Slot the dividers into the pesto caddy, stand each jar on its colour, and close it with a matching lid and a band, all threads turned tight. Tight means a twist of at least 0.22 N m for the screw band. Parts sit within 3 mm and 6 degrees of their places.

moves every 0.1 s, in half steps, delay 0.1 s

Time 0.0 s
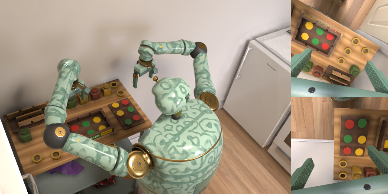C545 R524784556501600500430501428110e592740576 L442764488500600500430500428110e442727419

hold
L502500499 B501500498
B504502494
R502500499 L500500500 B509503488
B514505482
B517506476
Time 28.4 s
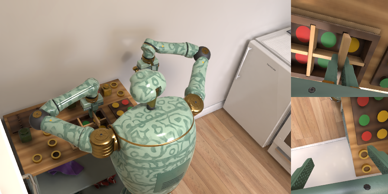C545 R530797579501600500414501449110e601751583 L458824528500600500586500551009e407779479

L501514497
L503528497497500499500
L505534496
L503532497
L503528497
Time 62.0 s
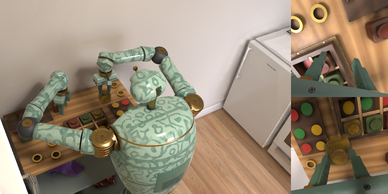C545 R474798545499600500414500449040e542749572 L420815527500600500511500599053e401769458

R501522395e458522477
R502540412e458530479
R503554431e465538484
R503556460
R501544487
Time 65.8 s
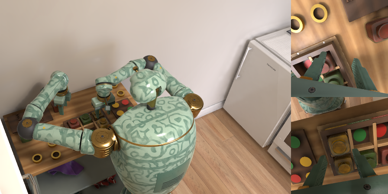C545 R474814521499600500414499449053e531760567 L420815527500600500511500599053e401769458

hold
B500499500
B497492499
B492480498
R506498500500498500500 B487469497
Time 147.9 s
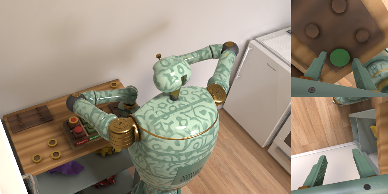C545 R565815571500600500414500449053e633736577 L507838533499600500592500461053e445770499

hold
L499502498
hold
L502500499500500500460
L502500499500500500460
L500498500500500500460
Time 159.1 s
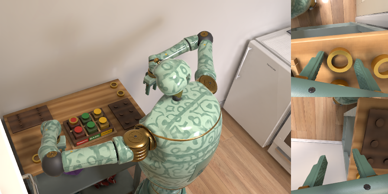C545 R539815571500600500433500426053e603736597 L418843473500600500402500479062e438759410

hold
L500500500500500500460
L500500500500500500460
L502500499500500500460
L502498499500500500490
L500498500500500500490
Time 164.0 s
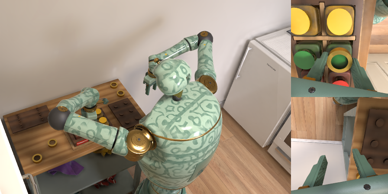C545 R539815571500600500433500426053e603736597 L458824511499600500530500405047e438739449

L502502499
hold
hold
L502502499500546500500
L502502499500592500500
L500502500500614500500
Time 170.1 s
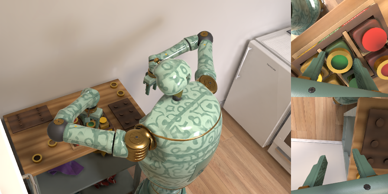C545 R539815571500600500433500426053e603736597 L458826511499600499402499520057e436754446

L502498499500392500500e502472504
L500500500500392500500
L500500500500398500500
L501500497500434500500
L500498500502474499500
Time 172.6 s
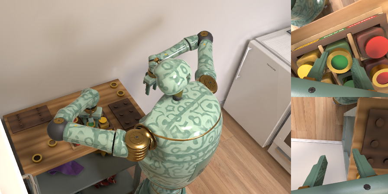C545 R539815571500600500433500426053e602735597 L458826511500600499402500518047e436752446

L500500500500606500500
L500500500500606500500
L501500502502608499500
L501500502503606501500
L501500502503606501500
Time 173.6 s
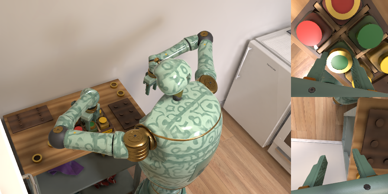C545 R539815571500600500433500426053e602735597 L458826511500600499551501586047e437763444

L501500502502606499500
L501500502502606499500
L503500501502606499500
L503500501502606499500
L503500503502608499500
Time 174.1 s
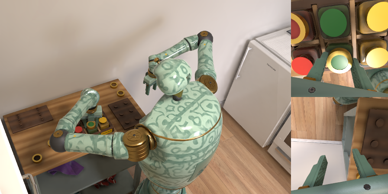C545 R539815571500600500433500426053e602735597 L458826511499600499600501509047e438768443

L503500501502610499500
L503500501500602500500
L502500499500568500500
hold
hold
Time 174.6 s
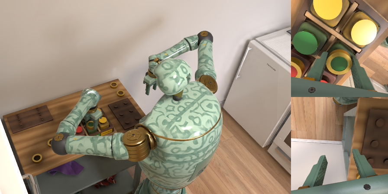C545 R539815571500600500433500426053e602735597 L458826511499600500578500438047e439773443

hold
L500500500500492500500
L500500500500484500500
hold
L501500497500494500510
hold
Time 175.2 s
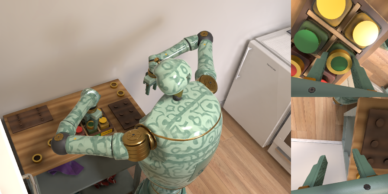C545 R539815571500600500433500426053e602735597 L458826512499600500582500443047e439772443

hold
hold
L500492500
L500484500
L500476500
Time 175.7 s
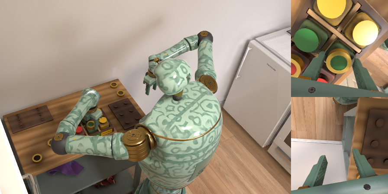C545 R539815571500600500433500426053e602735597 L458825511499600500583500444057e439772442

L500470500
L500468500
L499470498500496500500
L489474494500474500500
L481480491500450500500
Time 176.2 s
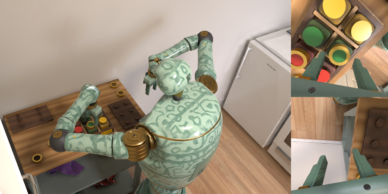C545 R539815571500600500433500426053e602735597 L458818511499600500584501446057e438767443

L470484486500432500500
L463488483499424498503
L455494482499416498500
L453500481500410500500
L453502481500404500500
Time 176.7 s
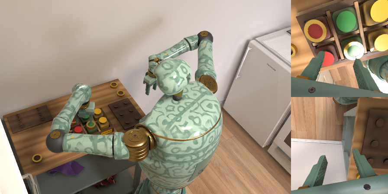C545 R539815571500600500433500426053e602735597 L448815507500600500600500510060e436761437

L453504481500400500500
L453506481498396501500
L452508479498394501503
L455510480500392500500
L455512480500390500500
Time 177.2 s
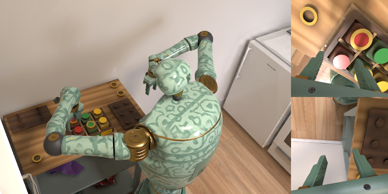C545 R539815571500600500433500426053e602735597 L436817502500600500552500585063e435758431

L455512480500388500500
L455512482500388500500
L455516480500390500500e499488492
L455518480500392500500
L455518482500394500500
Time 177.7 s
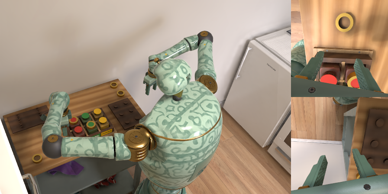C545 R539815571500600500433500426053e602736597 L424821497500600500456500590063e435756427

L458518483500396500500
L460522482500400500500
L460524482500404500500
L465526484500412500500
L474526489500418500500
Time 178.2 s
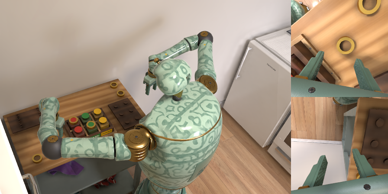C545 R539815571500600500433500426053e603736597 L413827493500600500402500520063e435756426

L482526493500424500500e499498509
L489524494500434500500
L495518498500458500500
L499514498500482500500
L502506499
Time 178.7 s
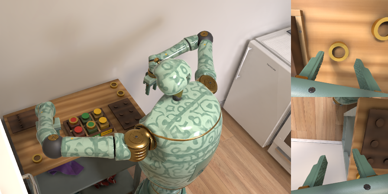C545 R539815571500600500433500426053e603736597 L410833491500600500406500467063e435756427

L502502499
hold
hold
L503516501
L504534500
L504540500
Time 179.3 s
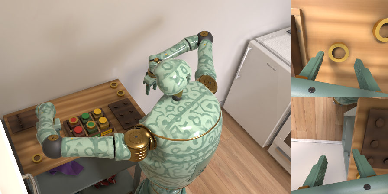C545 R539815571500600500433500426053e602736597 L410835491500600500406500466063e435757428

L500534500
L502524499
L502514499
L500506500
hold
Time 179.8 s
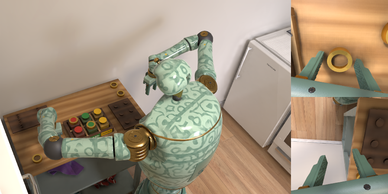C545 R539815571500600500433500426053e603736597 L410843491500600500406500466063e436761429

hold
L502498499500500500460
L502498499500500500460
L502500499500500500460
L500500500500500500490
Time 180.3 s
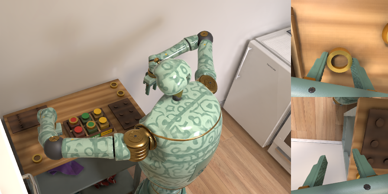C545 R539815571500600500433500426053e603736597 L410843491500600500406500466046e436761430

L500500500500500500490
L500500500500500500490
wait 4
L501478497
L501458497
L500440500
L503436501500496500500
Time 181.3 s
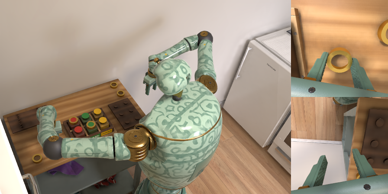C545 R539815571500600500433500426053e602736597 L410838491500600500406500466046e435759428

L514442512500482500500
L531452526499466498500
L549456544499444498500
L563456556499426498500e500456541
L571458561500410500500
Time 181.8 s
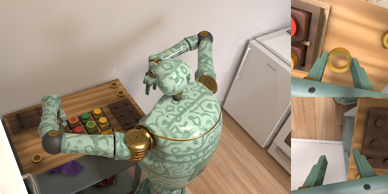C545 R539815571500600500433500426053e602736597 L417824498500600500421500439046e435752429

L574460562499402498500
L575462564501398497500
L576464566501398497500
L576468566499400498500
L572472563499404498500
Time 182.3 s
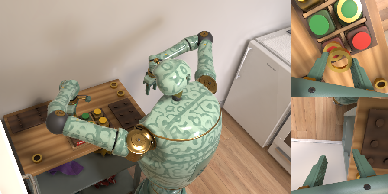C545 R539815571500600500433500426053e603736597 L437814515500600500496500400046e437739444

L559482553500414500500
L545494540500426500500
L526510521502452499500
L510522509502476499500
L503518501
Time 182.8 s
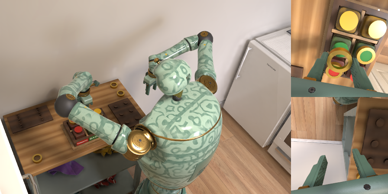C545 R539815571500600500433500426053e603736597 L449813526500600500555500416046e443731459

L500508500500498500500
hold
hold
L504512498496500506500
L507526497492500512500
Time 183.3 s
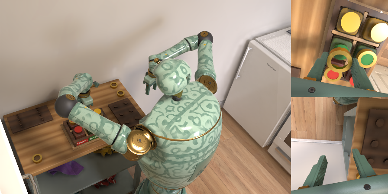C545 R539815571500600500433500426053e603736597 L449815526500600500557500418046e443733460

L508530499491500515500
L504526498494500511500
L500518500496500506500
L499512498
L497506497
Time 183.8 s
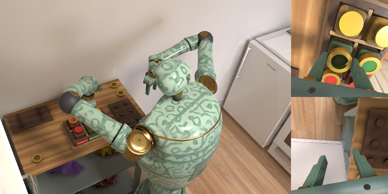C545 R539815571500600500433500426053e603736597 L450821526491599494557500418046e446734466

L497504497502500499500
L497502497503500497500
L499504498505500491500
L502506499508500488500
L502508499509500490500
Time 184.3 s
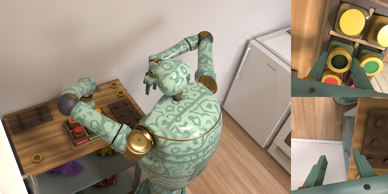C545 R539815571500600500433500426053e603736597 L449823526495600496557500418046e445735464

L503506501506500493500
L503508501
hold
hold
hold
L502504499500544500500
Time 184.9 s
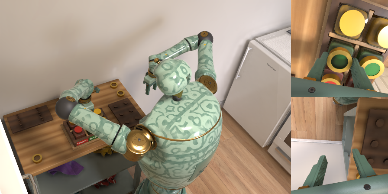C545 R539815571500600500433500426053e603736597 L449824526499600500557500418046e443738462

L502504499500588500500e492522492
L502504499500608500500
L501504497500610500500
L501504497500610500500
L502504499498612501500
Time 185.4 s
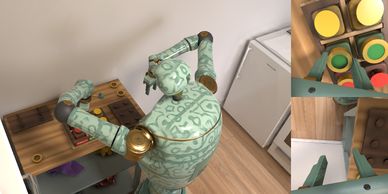C545 R539815571500600500433500426053e603736597 L449824526499600500492500400046e441742460

L502504499498612501500
L501504497498610501500
L501504497498610501500
L501504497498612501500
L501504497498612501500
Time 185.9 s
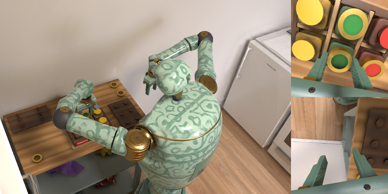C545 R539815571500600500433500426053e603736597 L449824526499600500413499451046e440750457

L501504497498610501500
L501504497499610503500e500518494
L501504497501610502500
L499504498499612503500
L499504498499612503500
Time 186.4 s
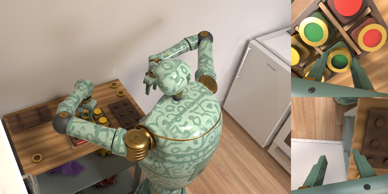C545 R539815571500600500433499426053e603736597 L449825526500600500411500546046e439756456

L499504498501610502500
L499504498501610502500
L500504500501610502500
L500504500501612502500
L500502500501612502500
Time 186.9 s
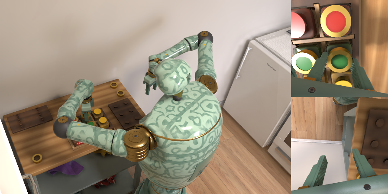C545 R539815571500600500433500426053e602736597 L449825526500600499489501599046e440762455

L500502500501610502500
L500502500501610502500
L500502500502610499500
L500502500502612499500
L501502502502612499500
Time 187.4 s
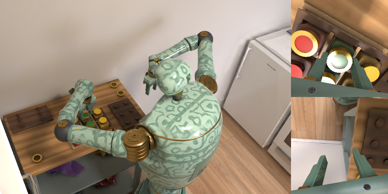C545 R539815571500600500433500426053e602736597 L449825526499600499577501564046e440767455

L501502502500610500500
L503502501500610500500
L503502501502612499500
L503502501502604499500
L503502501500568500500
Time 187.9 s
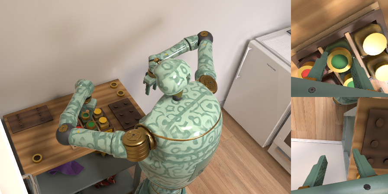C545 R539815571500600500433500426053e602736597 L449825525499600499596501472046e441773454

hold
hold
hold
L503502501502500499511
hold
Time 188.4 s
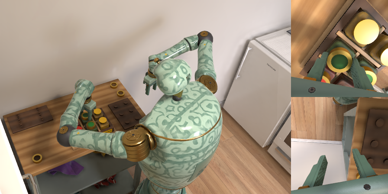C545 R539815571500600500433500426053e602736597 L449825526499600499583501445046e442774455

L503502501500502500500
L502498499
L502498499500478500500
L499498498500436500500
L499500498500406500500
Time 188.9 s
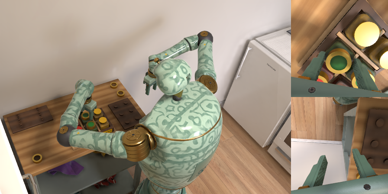C545 R539815571500600500433500426053e603736597 L449826526499600500589501454057e442775455

L500500500500394500500
L502498499500392500500
L502498499502394499500
L500498500502394499500
L500500500500394500500
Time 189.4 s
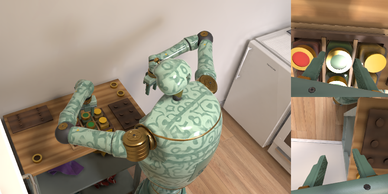C545 R539815571500600500433500426053e603736597 L449825526499600500589501545057e441770455

L500498500500394500500
L501500497500394500500
L499498498499394498500
L499500498499394498500
L500498500500394500500e497472503
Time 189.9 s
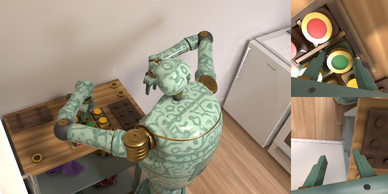C545 R539815571500600500433500426053e602736597 L449825526499600499514501599057e440765455

L502500499500394500500
L502498499500394500500
L500500500500394500500
L500498500500394500500
L502500499500394500500
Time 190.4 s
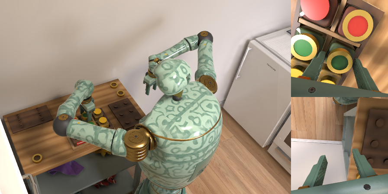C545 R539815571500600500433500426053e603736597 L449826526499600499427500569057e439758456

L502498499502394499500
L499498498502394499500
L499498498500394500500
L500500500500394500500
L500500500500394500500
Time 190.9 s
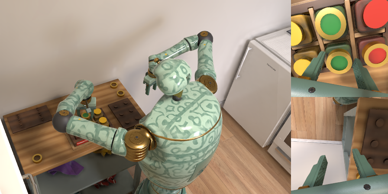C545 R539815571500600500433500426053e603736597 L449826526499600500402499480057e439753457

L499498498500394500500e504470509
L501498497500416500500
L502498499500456500500
hold
hold
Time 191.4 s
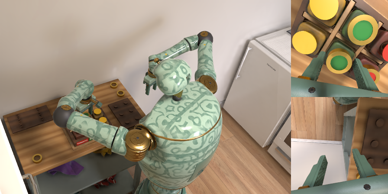C545 R539815571500600500433500426053e603736597 L449825526499600499436499423057e440747459

hold
L500500500502502499460
L500500500502500499460
L499500498500500500460
L501500497500500500490
L501498497500500500490
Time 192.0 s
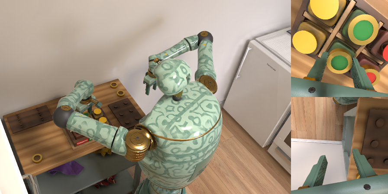C545 R539815571500600500433500426053e603736597 L449826526499600500436499423046e440748458

L502498499500500500490
hold
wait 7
L502498499500546500500
L502498499500592500500
L502498499500612500500
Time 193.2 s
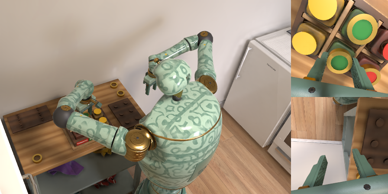C545 R539815571500600500433500426053e603736597 L449826526499600500427499431046e440748458

L502498499500612500500
L502498499498614501500
L502498499498614501500
L502498499500614500500
L502498499500614500500
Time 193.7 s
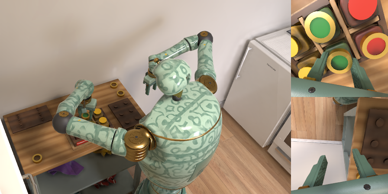C545 R539815571500600500433500426053e603736597 L449826526499600499403499526046e439755457

L502498499500614500500
L502498499500612500500
L502498499500614500500
L504498498500614500500
L504498498500614500500
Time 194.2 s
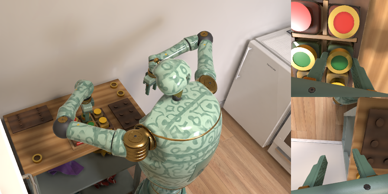C545 R539815571500600500433500426053e603736597 L449826526499600500471500596046e439762455

L504498498500614500500
L502498499500614500500
L503498501500614500500
L503498501500614500500
L504498498500612500500
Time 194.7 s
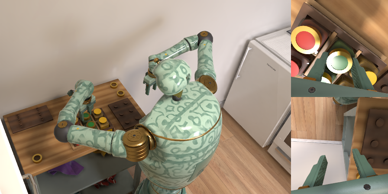C545 R539815571500600500433500426053e603736597 L449826526499600500567501574046e440768455

L504498498500614500500
L504498500500614500500
L503498501500616500500
L503500501499610498500
L504500500499572498500
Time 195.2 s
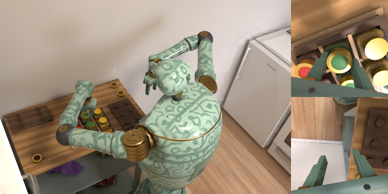C545 R539815571500600500433500426053e603736597 L449826526498600500599502483047e441773454

L504500498
L504500498500508500500
hold
L504500498500502500500
L504500498500492500500
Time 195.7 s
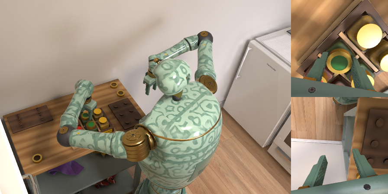C545 R539815571500600500433500426053e603736597 L449826526499600500589501454047e442775455

L504500498500484500500
hold
L501498497500494500510
hold
hold
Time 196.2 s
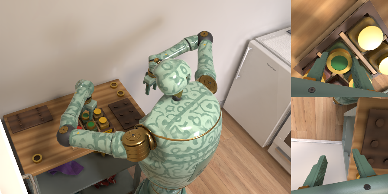C545 R539815571500600500433500426053e603736597 L449826526499600500592501460056e442774455

hold
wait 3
L500488500
L500474500
L499462498
L498458494500496500500
